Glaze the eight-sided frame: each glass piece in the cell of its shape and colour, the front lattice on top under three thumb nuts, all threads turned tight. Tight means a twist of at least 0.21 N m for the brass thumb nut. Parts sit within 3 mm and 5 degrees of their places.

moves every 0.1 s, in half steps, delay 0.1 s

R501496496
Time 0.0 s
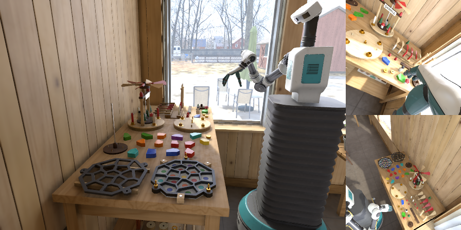C516 R607559640500600500403500524096t515488623i521606624m504606625r487607622l472604602e675563674

hold
Ri501500500r500489501l500498501
Ri502500500m501500500r500458494l502476507
Rm502500500r502436467l506446496
Rm502500500r503449447l507439468
Ri501500500r502476456l504462454
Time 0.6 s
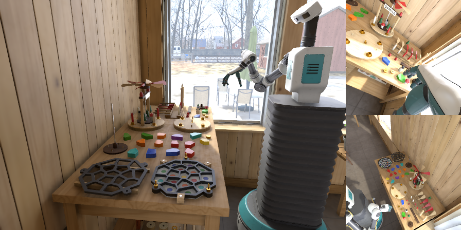C516 R607559640500600500403500524096t515488623i523605624m505606625r488563614l474578609e675563674

Rl502488463
Rl500500483
Rr500501495l501500494
R500492498r500500498
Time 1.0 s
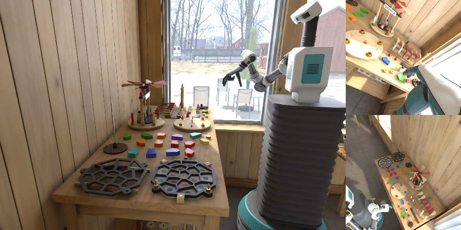C516 R607559640500600500403500524096t515488623i524605624m506606625r490539570l479539562e675563674

R500480498r500500498e507480504
R500462498r500500498e508464502
R499446496r500500498e506450499
R501438496e502446498
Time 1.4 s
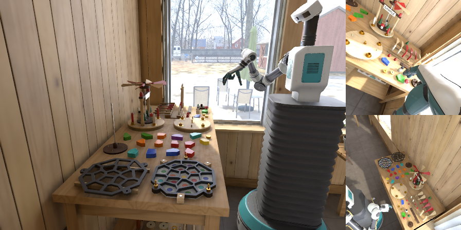C516 R607554641500600500403500524096t515488623i524605624m506606625r490540567l479539559e674558673

R501442496e504448499
R501450496e508450500
R499454496e510452500
R498452498e510452500
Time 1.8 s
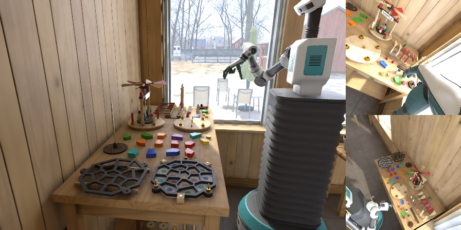C516 R607545640500600500403500524096t515488623i524605624m506606625r490540566l479539559e673550673

R498452498e508450502
R501454496e510452502
R501458496e512454503
R501468496e518458504
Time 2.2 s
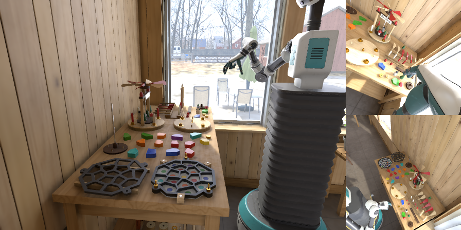C516 R607535640500600500403500524096t515488623i524605624m506606625r490540566l479539559e674540672

R498482498e516474504
hold
hold
hold
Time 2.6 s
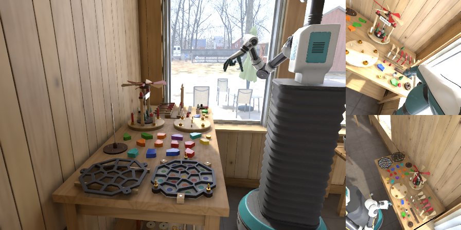C516 R607532640500600500403500524096t515488623i524605624m506606625r490540566l479539559e676537672

hold
hold
B501500504
B503501513
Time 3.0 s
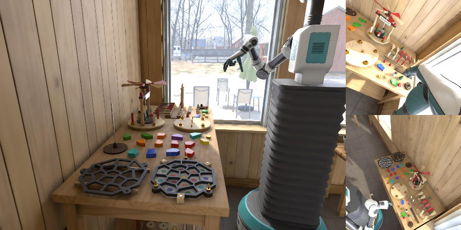C516 R607533640500600500403500524096t515488623i524605624m506606625r490540566l479539559e675537672

B506501526
B509502539
B512503552
R495498497 B514504562
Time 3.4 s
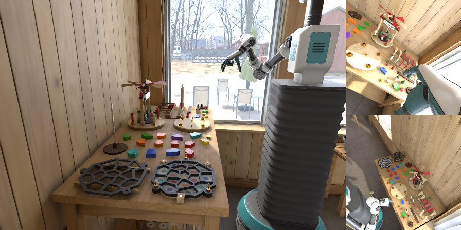C516 R601532635500600500402500517096t515488623i524605624m506606625r490540566l479539559e666537671

B516504570
B517505576
B518505579
B518505580
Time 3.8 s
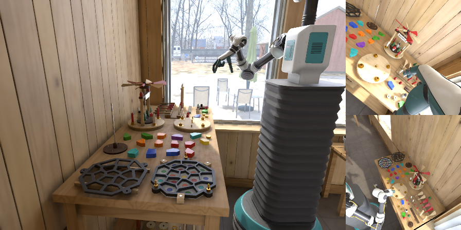C516 R582533616500600500400500498096t515488623i524605624m506606625r490540566l479539559e639537664

B518505578
B517505573
B515504566
B513504558
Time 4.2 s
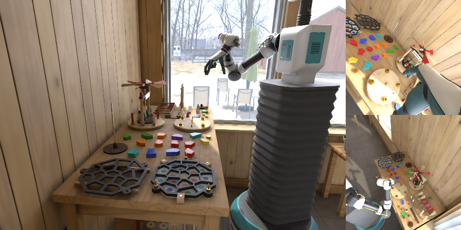C516 R563533587500600500404500473096t515488623i524605624m506606625r490540566l479539559e604537646

B511503547
B508502535
B505501522
B502501509
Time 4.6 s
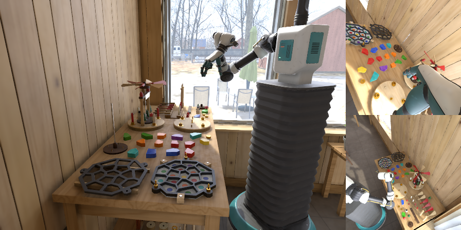C516 R557533571500600500408500461096t515488623i524605624m506606625r490540566l479539559e593537637

hold
hold
hold
hold
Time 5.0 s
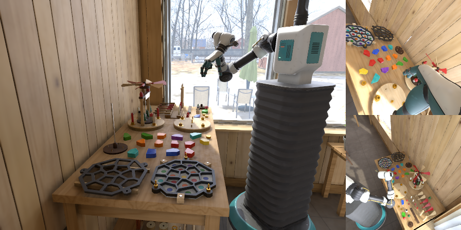C516 R557532570500600500408500461096t515488623i524605624m506606625r490540566l479539559e592537636

hold
R501498496
R506500493498500500500
R511502488493500496500
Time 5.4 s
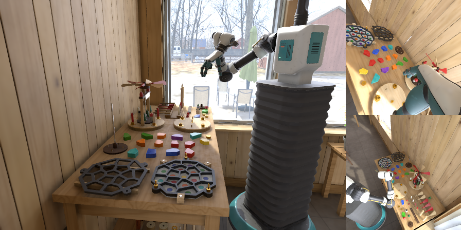C516 R557533570500600500408500461096t515488623i524605624m506606625r490540566l479539559e592537636

R517506481487498493500
R522508476482498488500
R528510467475498484500
R536512461470500479500
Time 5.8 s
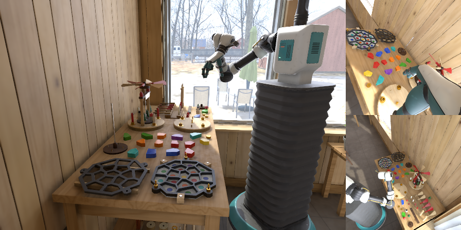C516 R560534567504600493408501460096t515488623i524605624m506606625r490540566l479539559e594538637

R545510457465502474500
R553506455458504466500
R560500452454506459500
R564492451450508450500
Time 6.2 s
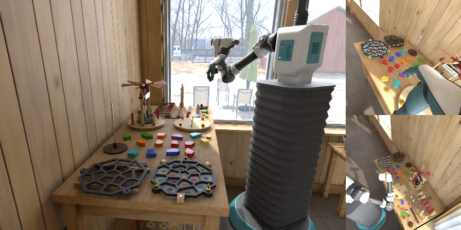C516 R568536559520594471409507460096t515488623i524605624m506606625r490540566l479539559e598540641

R566482451448512441500
R564470455444516432500
R556456461443522424500
R544444469444526413500
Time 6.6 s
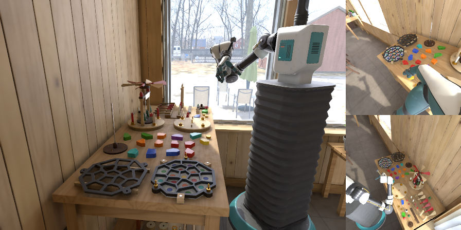C516 R583531548550560437413530461096t515488623i524605624m506606625r490540566l479539559e607541649

R528436478444532405500
R507434485443536397500
R482434498445540389500
R457442509449542382500
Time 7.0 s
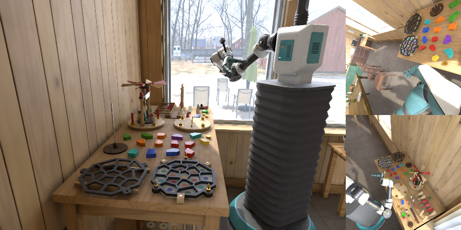C516 R587519544554507416431560460096t515488623i524605624m506606625r490540566l479539559e614539654

R432456521452546378500
R412478533455548375500
R397504546456552375500
R388532559459554374500
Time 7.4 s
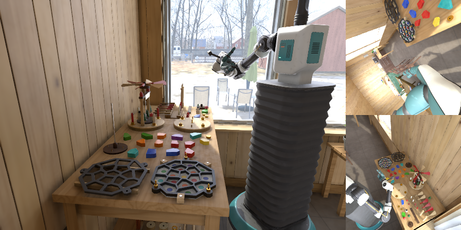C516 R575509548510451413477584450096t515488623i524605624m506606625r490540566l479539559e622536661

R388560567460556376500
R395586575463558381500
R407608584466560386500
R426624590471560391500
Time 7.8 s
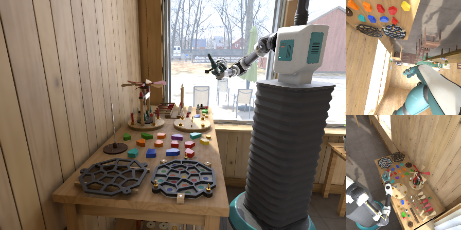C516 R549521565432457441523564427096t515488623i524605624m506606625r490540566l479539559e630529668

R446634592474560398500
R467638593478560405500
R486634589483558414500
R501628586487556423500
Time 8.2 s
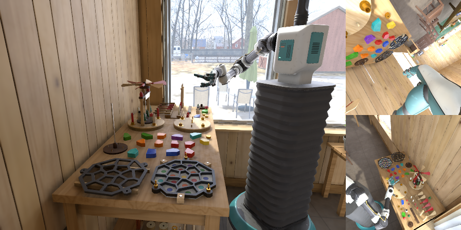C516 R538549584403507478523534409096t515488623i524605624m506606625r490540566l479539559e633524672

R515616579489552432500
R522602573492548443500
R527584562495542452500
R527570551497536460500
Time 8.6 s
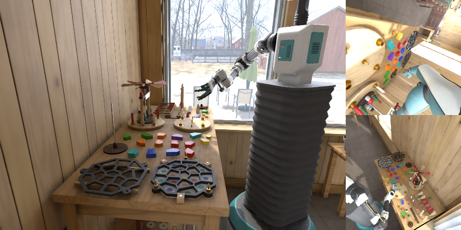C516 R541572601412547507503521402096t515488623i524605624m506606625r490540566l479539559e636521674

R524554538499528469500
R520538527499520477500
R513522515499512485500
hold
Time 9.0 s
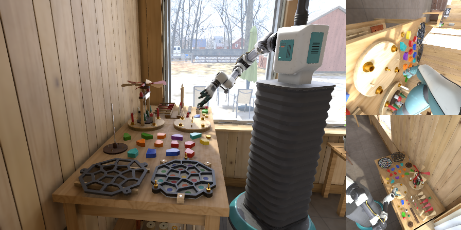C516 R546583609425563521490520403096t515488623i524605624m506606625r490540566l479539559e636519675

hold
hold
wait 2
R495498497503498497500t500510501i500486501m500489500
R488500497504496491500t500512501i500485501m500488500
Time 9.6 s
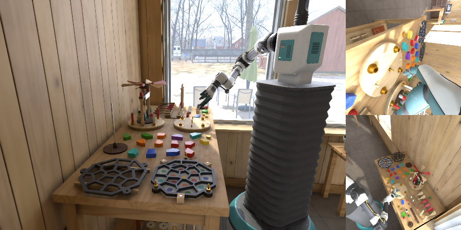C516 R547583610427565521489520403096t515488623i524605624m506606625r490540566l479539559e636518675

R484502496506492483500t500513501i500487500m500488500
R486504497509488477500i500496500m500495500
R490506500514484474500t500506500i500498500m500495500
R495508503516482473500m500495500
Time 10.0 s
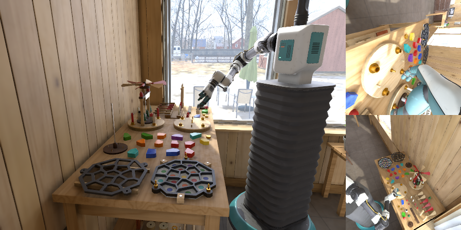C516 R545584610433571520498525403074t515502625i524590625m506593625r490540566l479539559e628514675

R500508508516480473500t500508500i500495500m500496500r500501499
R504508511516478475500t500501500i500499500r500501500
R505506515515474477500
R506504518513472478500
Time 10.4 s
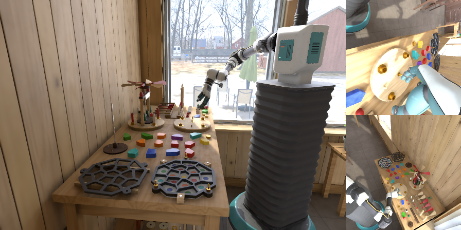C516 R545586612442579520513534407065t515508624i524586625m506589625r490540566l479539559e623512674

R505500524513472478500
R504500528513472480500
R504498530512470482500
R502496535512468484500
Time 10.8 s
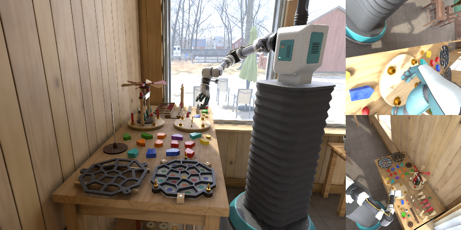C516 R546588617450585517537539416067t515506624i524588625m506588625r490541566l479539559e617508673

R499494541510468484500
R498494547510466484500
R496494552507466485500
R495496558507466487500
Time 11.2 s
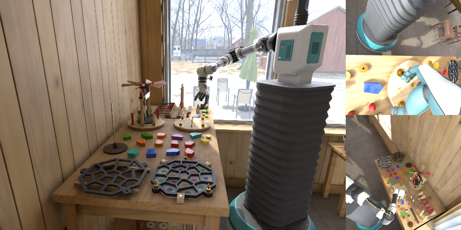C516 R546587624455588513555539426067t515506624i524588625m506588625r490541566l479539559e616509673

R495498569505468487500
R499502576505468485500
R506508583506468483500
R513514587504470480500
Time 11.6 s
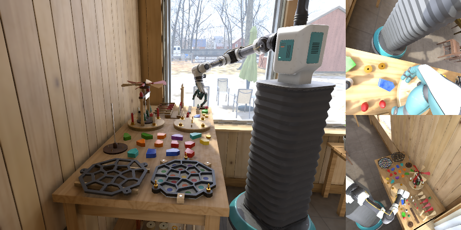C516 R545588639462592506575535444067t515506624i524588625m506588625r490541566l479539559e614511671

R522520591503472476500
R532524593504474474500
R544528586505478470500
R554530580503482468500
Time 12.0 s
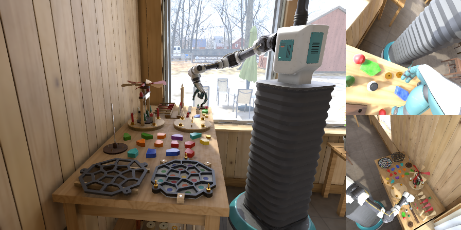C516 R550592656476597501589523460067t515506624i524588625m506588625r490541566l479539559e614520668

R559530565501486467500
R556526552500488471500
R543518534501492478500
R532510522501496486500
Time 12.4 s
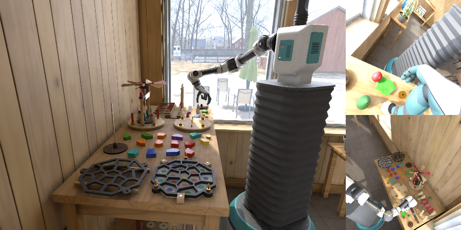C516 R560598667493600500594506468067t515506624i524588625m506588625r490541566l479539559e614526664

R517502508502498492500
hold
R503496497
hold
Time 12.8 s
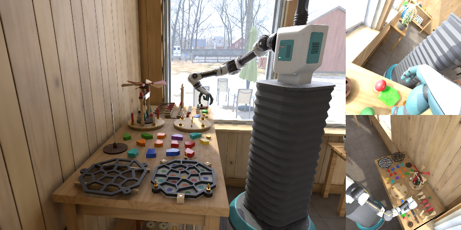C516 R564600670500600500595499470067t515506624i524588625m506588625r490541566l479539559e614529662

hold
R503542503t500505500i500495500m500495500
R507584506
R508588500500500500500i500495500m500495500
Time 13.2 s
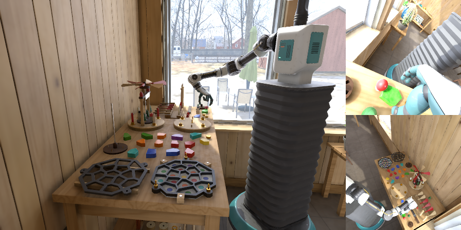C516 R565607671500600500595500469061t515509624i524584625m506585625r490541566l479539559e612534658

R504552499t500504500i500495500m500495500
R500518498t500504500i500495500m500495500
R503504497t500504500i500495500m500495500
R503498497t500504500i500495500m500495500
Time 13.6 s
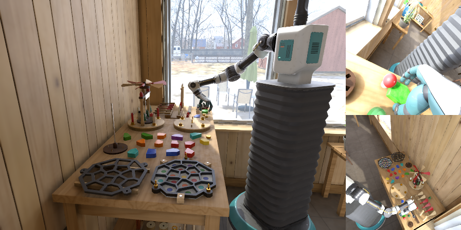C516 R565614671500600500595500470052t515513624i524579625m506580625r490541566l479539559e610539652

Rt500504500i500495500m500495500
Rt500504500i500495500m500495500
Rt500504500i500495500m501500500
Rt500499500i500495500
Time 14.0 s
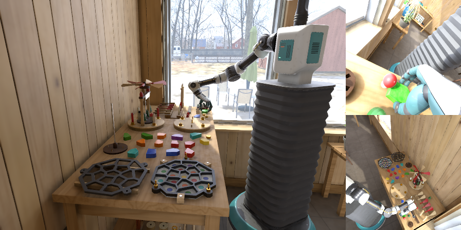C516 R565614671500600500595500470044t515516625i524573626m506576626r490541566l479539559e610539652

Rt500503499i500499499m500497499
Rt500509499i499497499m500494499r500500498l500500499
Rt501516498i499495499m499492498r500500497l500500497
Rt501516498i499493499l501500497
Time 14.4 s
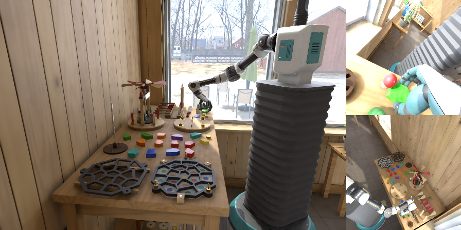C516 R565614671500600500595500470042t515516624i523572625m507575625r490541565l479539559e610539652

Ri500492499m500492498r500500497
Rr500500497l501501497
R505494495
R505492495r500500497l500500498
Rr500501497l500500498
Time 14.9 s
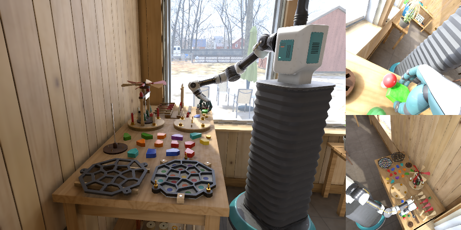C516 R565614671500600500595500470041t515517624i524572625m507575625r490540561l479540554e611539653

hold
hold
R504492493t501515497r500501498l500501498
R505492489
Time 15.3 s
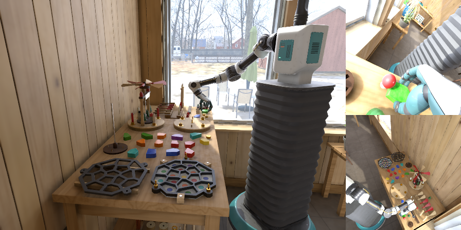C516 R565614671500600500595500470041t515517624i524572626m507575625r490541558l479540553e612539653

R505490485
R505490485r499501499l500501499
R503486486
R504480491
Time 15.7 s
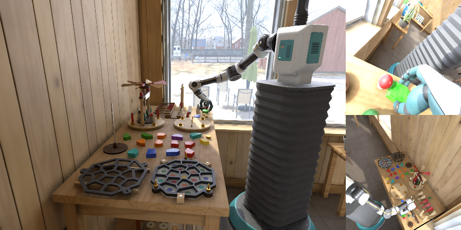C516 R566613668500600500595500470041t515517624i524572626m507575625r490542556l478541551e613538655

R503466495
R503452497
R500440498
R503436497
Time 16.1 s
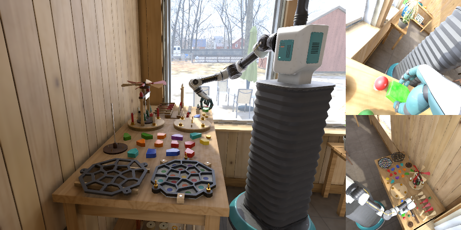C516 R566607668500600501595500470041t515517624i524572626m507575625r490543556l478541551e615532661

R503452497
hold
hold
hold
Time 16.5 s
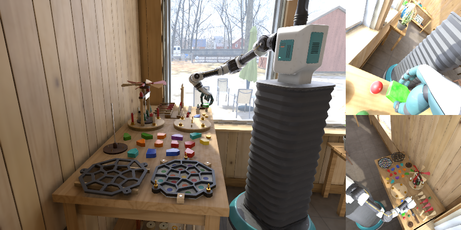C516 R566600668500600500595500470041t515517624i524572626m507575625r490543556l478541551e616527665

hold
R500494498
R500486498
R500472498
R495460493500508500500
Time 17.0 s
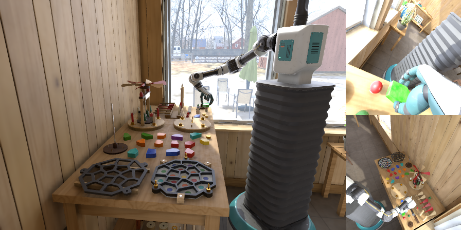C516 R566599668500600500595500470041t515517624i524572626m507575625r490543556l478541551e615527665

R487452485500518500500
R477456474500530500500
R470466469500536500500
R469482464500542500500
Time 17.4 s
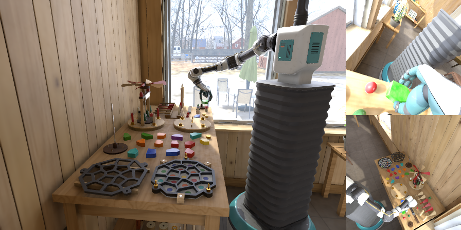C516 R563592665500600500590500457041t515517624i524572626m507575625r490543556l478541551e614520667

R467490464500542500500
R467492466500542502500
R467492466500542502500
R467492466500542500500
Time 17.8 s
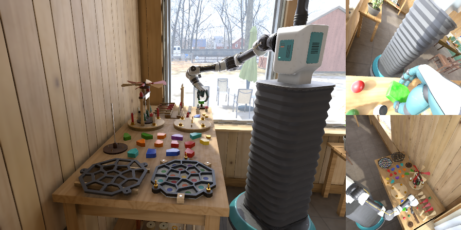C516 R555590658500600500573500432041t515517624i524572626m507575625r490543556l478541551e611522665

R467494464500542500500
R467494464500542500500
R467494466500542502500
R467492466500542502500
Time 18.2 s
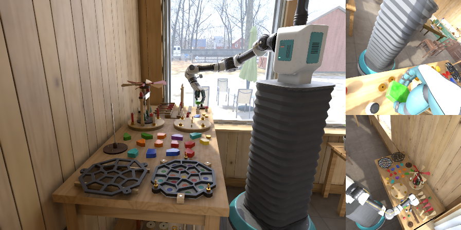C516 R549590652501600501555500416041t515517624i524572626m507575625r490543556l478541551e609524663

R467492466500542502500
R469492466500542500500
R469492466500542500500
R467494466500542502500
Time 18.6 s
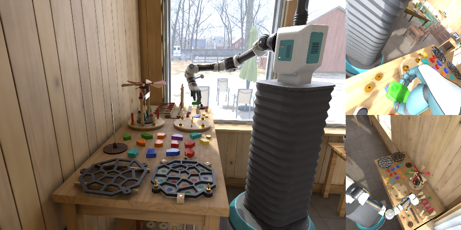C516 R543589646501600500529500404041t515517624i524572626m507575625r490543556l478541551e609524663

R467494466502542502500
R467492464500542502500
R467492466500542500500
R467492466500542502500
